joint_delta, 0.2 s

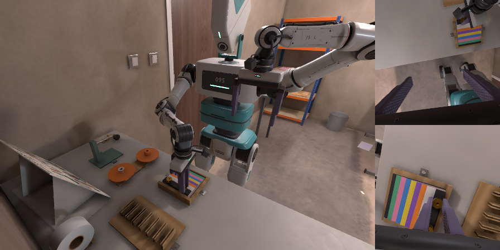R joints 63 -5 -64 63 53 -100 137, 498 47 58, 0 0 -100, 98 19 0, 24. L joints -22 130 56 123 134 -89 60, 304 216 350, 0 0 -100, 0 -100 0, 128. Torso joints 383. Base. Camera 904 367 623, -71 -52 -47, -59 80 0

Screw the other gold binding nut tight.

R492496514499485493645515 B500500500
